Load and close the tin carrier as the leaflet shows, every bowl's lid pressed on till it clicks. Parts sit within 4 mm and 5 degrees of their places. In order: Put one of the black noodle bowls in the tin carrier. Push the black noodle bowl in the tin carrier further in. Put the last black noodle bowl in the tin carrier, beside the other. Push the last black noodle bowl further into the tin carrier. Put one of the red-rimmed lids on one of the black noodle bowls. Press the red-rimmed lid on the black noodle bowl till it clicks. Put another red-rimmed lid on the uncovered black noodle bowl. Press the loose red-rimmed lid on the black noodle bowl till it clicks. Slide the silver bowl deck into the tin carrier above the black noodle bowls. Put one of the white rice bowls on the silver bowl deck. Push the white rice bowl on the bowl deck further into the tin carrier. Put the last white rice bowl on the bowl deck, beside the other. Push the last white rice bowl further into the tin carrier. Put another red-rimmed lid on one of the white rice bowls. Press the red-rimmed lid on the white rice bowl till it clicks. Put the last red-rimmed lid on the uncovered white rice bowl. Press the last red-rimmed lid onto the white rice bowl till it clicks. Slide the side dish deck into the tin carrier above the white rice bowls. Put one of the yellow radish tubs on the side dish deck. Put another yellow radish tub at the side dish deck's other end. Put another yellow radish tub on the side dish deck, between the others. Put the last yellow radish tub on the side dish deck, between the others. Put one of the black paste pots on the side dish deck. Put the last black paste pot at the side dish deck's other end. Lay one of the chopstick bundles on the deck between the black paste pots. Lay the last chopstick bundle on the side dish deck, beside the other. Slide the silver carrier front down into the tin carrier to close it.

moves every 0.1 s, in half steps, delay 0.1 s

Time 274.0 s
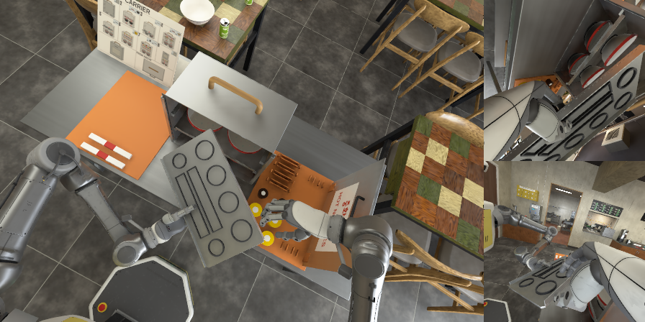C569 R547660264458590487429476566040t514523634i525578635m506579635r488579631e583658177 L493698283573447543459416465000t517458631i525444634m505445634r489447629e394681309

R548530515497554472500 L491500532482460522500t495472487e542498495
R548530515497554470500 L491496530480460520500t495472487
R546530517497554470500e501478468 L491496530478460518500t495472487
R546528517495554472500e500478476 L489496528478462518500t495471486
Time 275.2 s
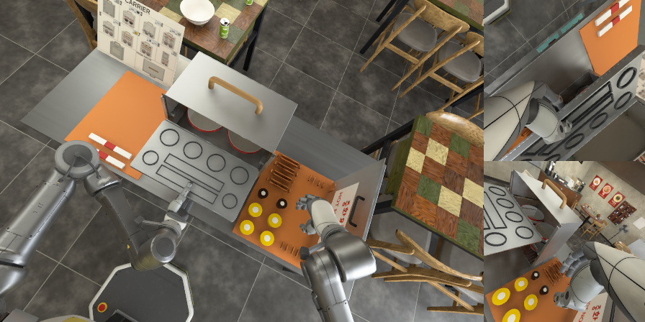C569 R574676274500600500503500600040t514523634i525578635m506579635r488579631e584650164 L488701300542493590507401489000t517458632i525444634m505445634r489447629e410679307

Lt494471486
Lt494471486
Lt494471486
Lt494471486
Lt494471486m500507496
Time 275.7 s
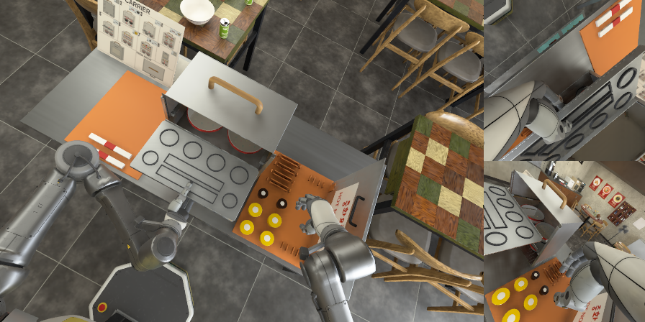C569 R574676273500600500503500600040t514523634i525578635m506579635r488579631e584650164 L488701300542493591507401490000t517458632i525443634m505445634r489447629e410679307

Lt494471486
L498498500t494471486
L502498508504500500500t494471486
L508500520t494471486
L515500534504500498500t494471486
L519502544t494471486
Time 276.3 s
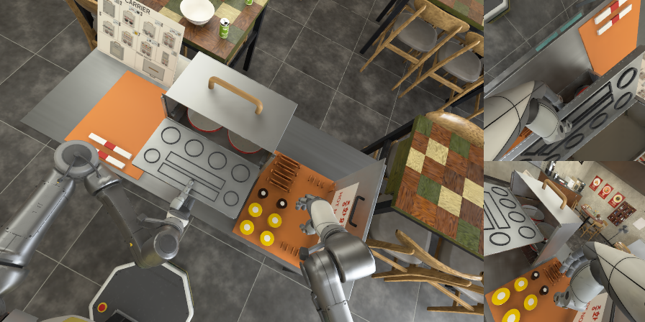C569 R574676273500600500503500600040t514523634i525578635m506579635r488579631e584650164 L490702303542492591508401488000t517458632i525443634m505445634r489447629e410679307

L525500554t494471486
L527498560t494471486
L529496561t494471486i495524487
L529496563t494471486
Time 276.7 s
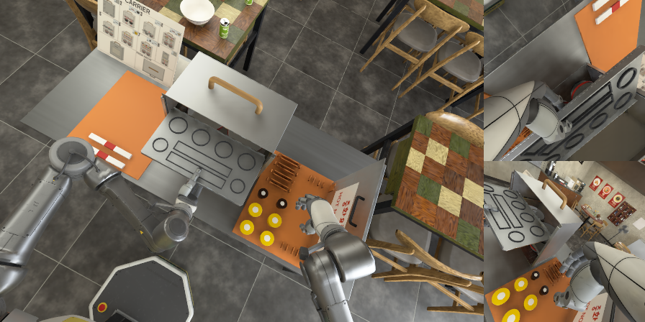C569 R574676274500600500503500600040t514523634i525578635m506579635r488579631e584650164 L496702314541492591507401488000t517458632i525443634m505445634r489447629e408676308

L529498563t494471486
L529498563t494471486i495524486
L529498563t494471486
L531498565t494471486
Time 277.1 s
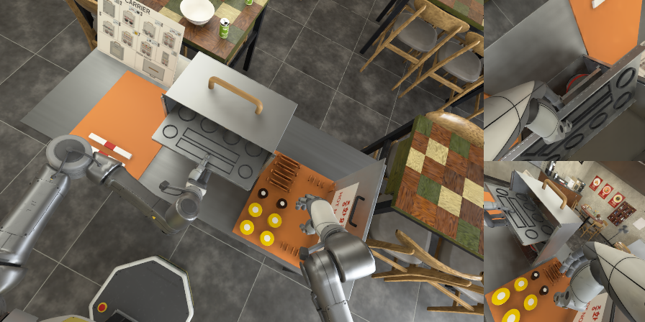C569 R574676274500600500503500600040t514523634i525578635m506579635r488579631e584650164 L502702328541492591507401488000t517458632i525443634m505445634r489447629e408674308

L531498563t494471485
L529498563t494471485
L529498561t494471485m501507496
L527500562t494471485
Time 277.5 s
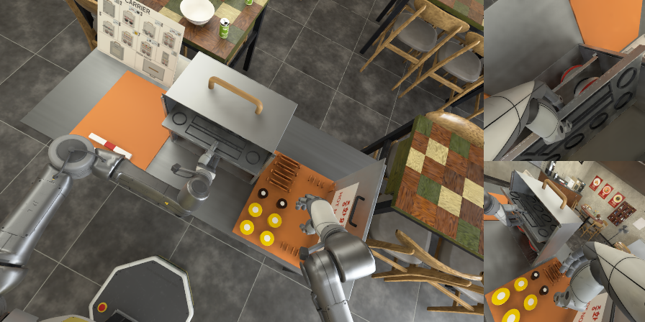C569 R574676274500600500503500600040t514523634i525578635m506579635r488579631e584650164 L509703342541492591507401488000t517458631i525444634m505445634r489447629e410672308

L527502556t494471486m500506497
L521504546t494471486m499504498
L515506532t494471486
L508508518t494471486m500505497
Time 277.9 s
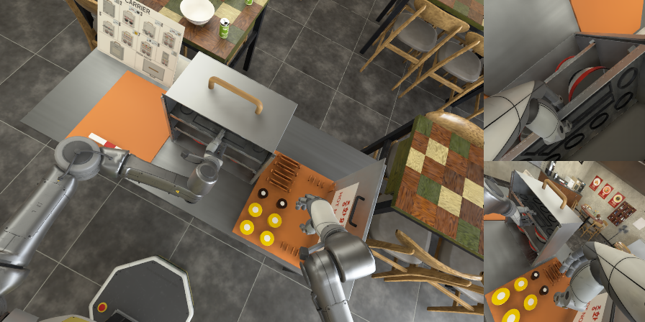C569 R574676274500600500503500600040t514523634i525578635m506579635r488579631e584650164 L515704353541492591507401488000t517458631i525444634m506444634r489447629e413672307

L502508506t494471486
L498506502t494471486
Lt494471486
Lt494471486
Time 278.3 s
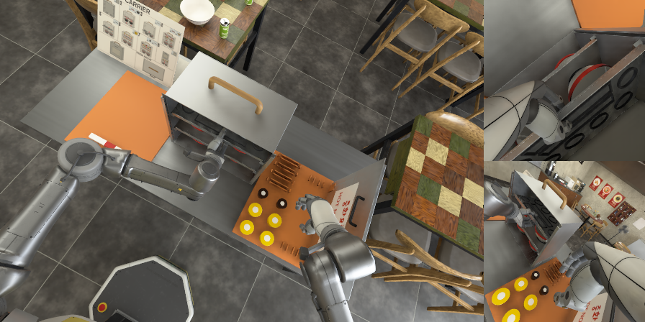C569 R574676273500600500503500600040t514523634i525578635m506579635r488579631e584650164 L516707355542492591507401488000t517458631i525444634m507444634r489447629e415673306

L496498498t494471486m499504498
Lt494471486
Lt496480492i496516492m500503499r500504498
Lt499495499i499504499m500501500r500501500
L498496498t500501500i502500500m501500500r500499500
L498496498i505499500m500499499
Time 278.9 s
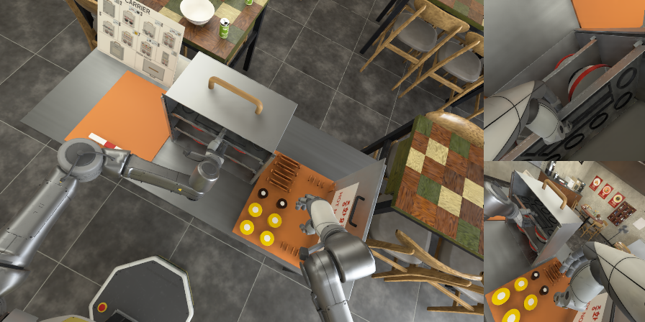C569 R574676273500600500503500600040t514523634i525578635m506579635r488579631e584650164 L516707355542492591507401488000t517460632i521443635m507444634r488446630e415674306

Lt500500499i501499499m500499499r500499499
Lt500501500i501500500m500499500r500499500
Lt499503500i501497500m500496500r500496500
Lt498509501i501490500m500488500r500489501
Lt498511502i501485500m500487501
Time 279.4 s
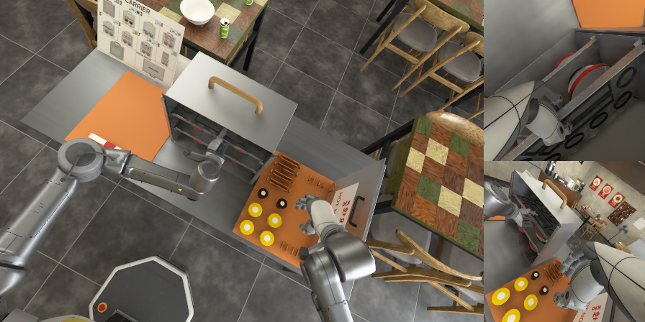C569 R574676273500600500503500600040t514523634i525578635m506579635r488579631e584650164 L516706355542491590507401487005t517461632i525440635m507441634r488444630e415673306

Li500489501r500488501
Lt499503501i499496500m499496501r500491501
Lt500500501
Li499501500
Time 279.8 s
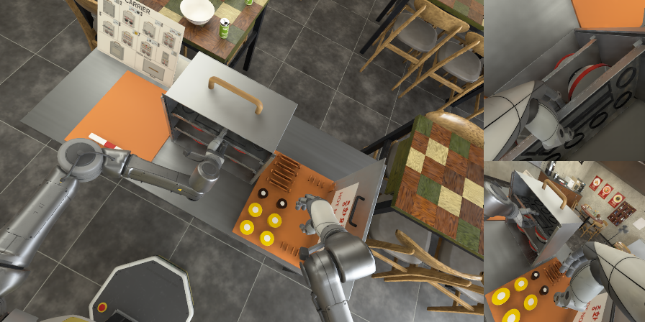C569 R574676273500600500503500600040t514523634i525578635m506579635r488579631e584650164 L516706355542491590507401487028t515472634i525427635m507428635r488430631e415673306

hold
L496496500m500499500r500498500
L496494500
hold
L498494498
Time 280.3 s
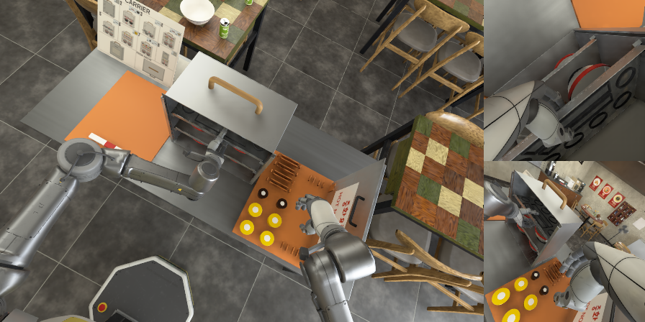C569 R574676273500600500503500600040t514523634i525578635m506579635r488579631e584650164 L516706355542491590507401487027t515471634i524427635m506427635r488427631e415673306

hold
L496494496r500501500
L494494494
L490494484
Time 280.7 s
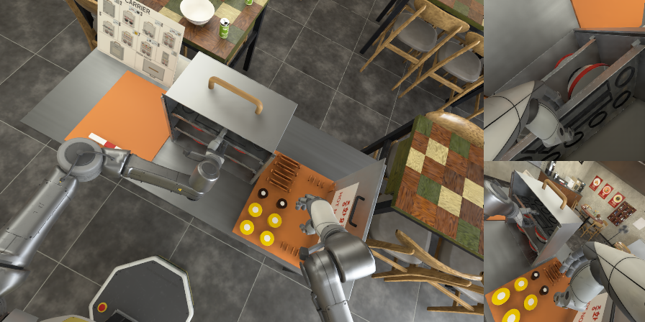C569 R574676273500600500503500600040t514523634i525578635m506579635r488579631e584650164 L516705355542491590507401487028t515471634i524427635m506427635r488426631e415673306

L483496472
L475498458
L471498451
L469496447
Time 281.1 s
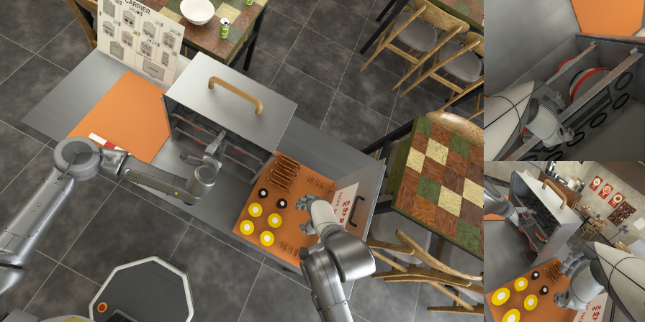C569 R574676273500600500503500600040t514523634i525578635m506579635r488579631e584650164 L513705349542491590507401487028t515471634i524427635m506427635r488427631e412673307

L469496441
L467494435
L465494435
L467492445
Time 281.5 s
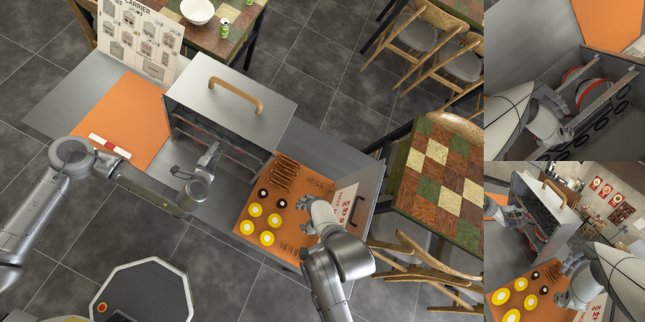C569 R574676273500600500503500600040t514523634i525578635m506579635r488579631e584650164 L507704337542491590507401487028t515471634i524427635m506427635r488427631e409674308

L475494458
L486496476
L494498488
hold
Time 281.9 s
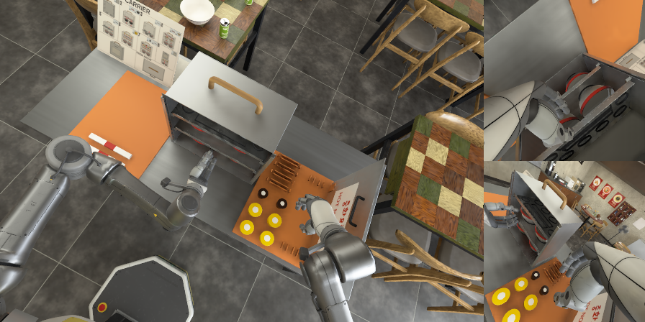C569 R574676273500600500503500600040t514523634i525578635m506579635r488579631e584650164 L502703328542491590507401487028t515471634i524427635m506427635r488427631e407675308

hold
hold
Lt500501500i500499500
Lt499506501i500492502m500506496r500502499
Lt497519502i497478503m499519482r500517489
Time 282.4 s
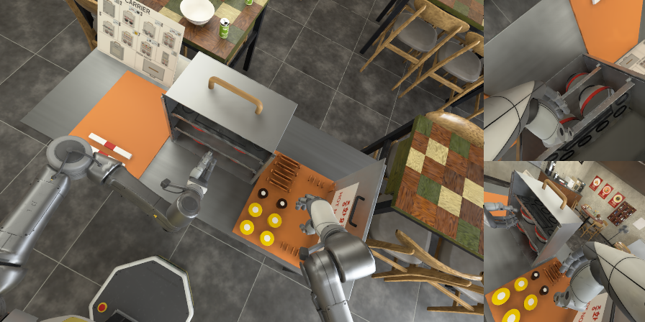C569 R574676273500600500503500600040t514523634i525578635m506579635r488579631e584650164 L502703328542491590507401487028t515472634i524427635m506427635r488427631e407675308

Lt495530500i494469500m499524464r500527471
Lt495531498i493471497m500516459r500526451
Lt497521497i495482496m501507470r501511455
Lr501501474
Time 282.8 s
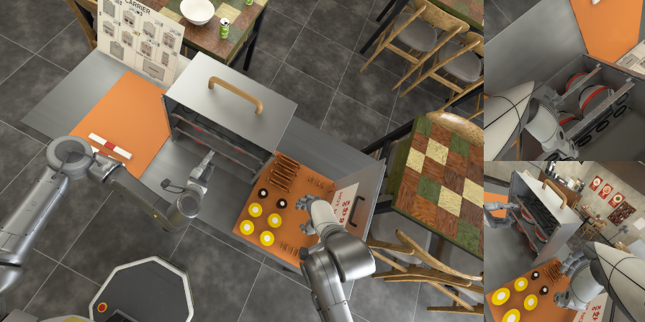C569 R574676273500600500503500600040t514523634i525578635m506579635r488579631e584650164 L502703328542491590507401487066t510504635i518391636m506452593r489458589e407675308

Lm501502493r501499491
Lm500500495r500500497
L498500496502502502500t500497500i499501500m500499496
L500508484506506508500t501494500i499505500
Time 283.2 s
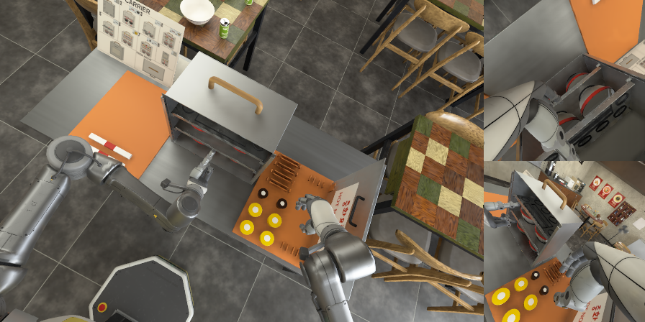C569 R574676273500600500503500600040t514523634i525578635m506579635r488579631e584650164 L502703328542491590507401487071t509510633i517391635m506454581r489457572e407675308

L503518470512512518500t502491501i500507500
L509530454519518528500t501490500i500506499
L513538442523522536500t501494500i500504498
L515542432525526542500t501496500i500500499
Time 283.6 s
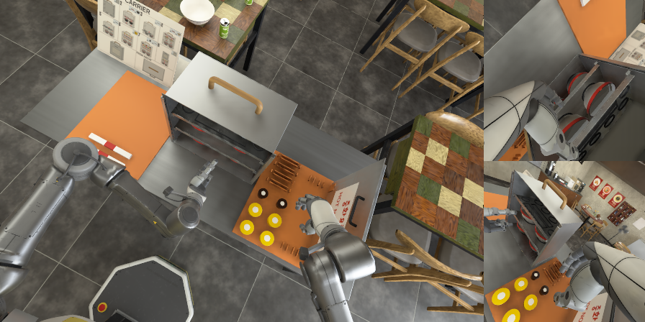C569 R574676273500600500503500600040t514523634i525578635m506579635r488579631e584650164 L505708321552489585520405476055t511499634i516401636m506453580r489457572e410675307

L517546430527528546500t501497500i500502500
L517548428527528548500t500494501i500506501r500500499
L517546428529528547500t500499500i500501500r501500500
L517546428527528546500t500496500i500503500r501500500
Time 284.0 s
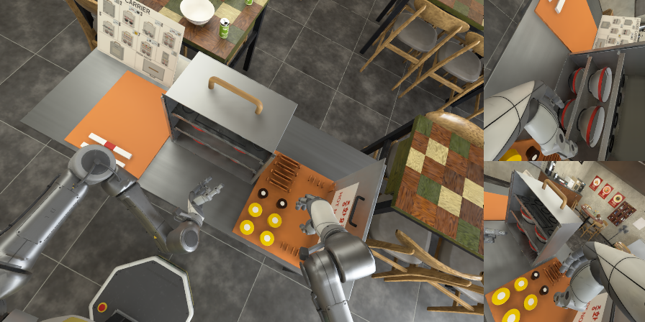C569 R574676273500600500503500600040t514523634i525578635m506579635r488579631e584650164 L509718306570495571542422453048t511494634i516405636m506453580r489457571e421675304

L519546428527528546500t501487500i501512500m500500497r500500498
L519546430527528546500t500501500i500499500m501500500r499500500
L521544430527528546500i500496500m500500501
L521544428527530548500
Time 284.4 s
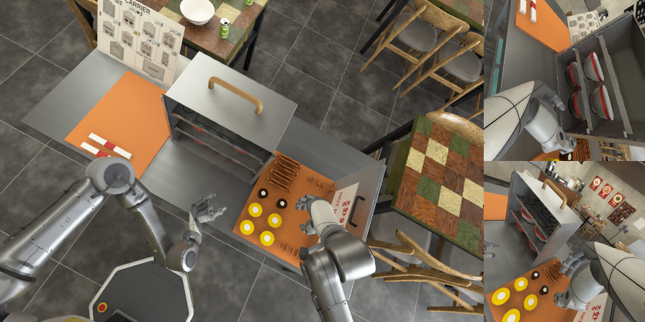C569 R574676273500600500503500600040t514523634i525578635m506579635r488579631e584650164 L514729290583508555551450430042t512489634i516408636m507453579r489457570e434674297

L521542426527530548500
L521544428529528547500
L521542430527528546500
L519538434525526542500
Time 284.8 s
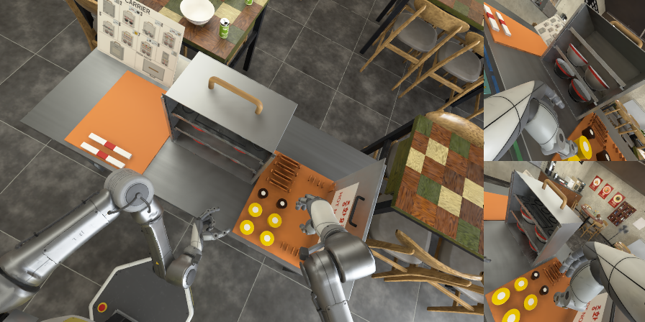C569 R574676273500600500503500600040t514523634i525578635m506579635r488579631e584650164 L520739275587528540546483413049t511494634i516404636m506453580r489457571e448673288

L517534440523524538500
L513528452517518530500e529510465
L509518468510512522500e508522486
L502508484
